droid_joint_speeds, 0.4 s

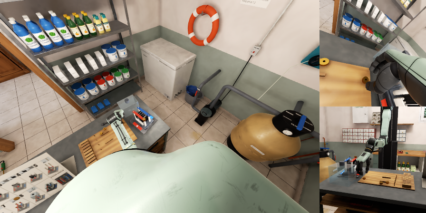R joints 6 14 83 -15 -63 24, 670 -93 70, 0 0 -100, 88 -47 0, 39, tips 19 27 149, 31 85 150, 8 85 150, -13 48 80. Torso joints 831. Base. Camera 84 -49 940, 43 -39 -82, -67 -74 0

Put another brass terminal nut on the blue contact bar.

[-0.01, 0.00, -0.14, -0.03, 0.13, 0.05, 0.66, 0.000, 0.000, 0.000, 0.000, 0.000, 0.000, 0.000, 0.000, 0.000, 0.000, 0.000, 0.000, 0.000, 0.000, 0.000, 0.000]
